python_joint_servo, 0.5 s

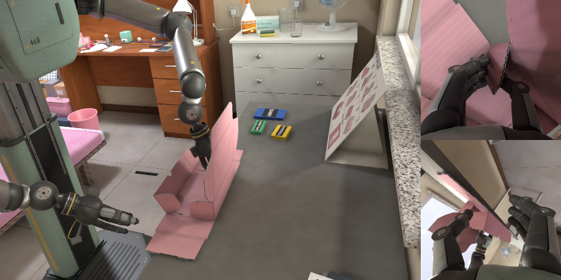R joints 36 60 -116 110 43 -21 -87, 403 -197 782, 72 39 -57, -69 38 -61, 66, tips 0 -43 145, 23 41 147, 0 41 147, -23 41 147. L joints 69 18 -104 77 -54 -32 -77, 586 76 782, 34 2 -94, 72 -65 25, 0, tips 0 5 143, 23 -8 146, 0 -11 145, -23 -13 141. Torso joints 812. Base. Camera 935 -778 1439, -35 80 -49, 93 35 -10
right.servo_j([0.625, 1.046, -2.020, 1.923, 0.759, -0.368, -1.522])
right.gripper.move(0.066)
right.move_thumb(0.000, -0.043, 0.145)
right.move_index(0.023, 0.041, 0.147)
right.move_middle(0.000, 0.041, 0.147)
right.move_ring(-0.023, 0.041, 0.147)
left.servo_j([1.197, 0.316, -1.812, 1.351, -0.947, -0.565, -1.339])
left.gripper.move(0.000)
left.move_thumb(0.000, 0.005, 0.143)
left.move_index(0.023, -0.008, 0.146)
left.move_middle(0.000, -0.011, 0.145)
left.move_ring(-0.023, -0.013, 0.141)
torso.move(0.812)
base.move(0.000, 0.000, 0.000)

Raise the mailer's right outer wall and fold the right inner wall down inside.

right.servo_j([0.449, 0.849, -1.972, 1.453, 0.954, -0.077, -1.371])
right.move_thumb(0.000, -0.044, 0.145)
right.move_ring(-0.023, 0.042, 0.147)
left.servo_j([1.184, 0.306, -1.823, 1.333, -0.925, -0.567, -1.351])
left.move_thumb(0.000, -0.017, 0.129)
left.move_index(0.023, 0.005, 0.140)
left.move_middle(0.000, 0.000, 0.141)
left.move_ring(-0.023, -0.013, 0.144)
